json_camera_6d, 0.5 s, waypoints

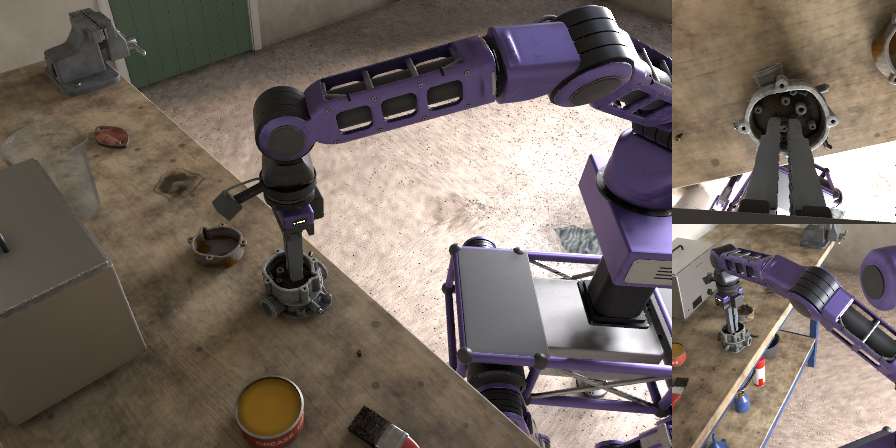R -59 63 795, 0 72 69, -35 -65 68, 7. Camera 1548, 0 -73 -68
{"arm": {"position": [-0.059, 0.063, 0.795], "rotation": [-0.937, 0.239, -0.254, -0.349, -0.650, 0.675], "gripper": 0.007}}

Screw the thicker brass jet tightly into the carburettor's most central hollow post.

{"arm": {"position": [-0.057, 0.070, 0.799], "rotation": [-0.982, 0.135, -0.131, -0.188, -0.678, 0.710], "gripper": 0.000}}
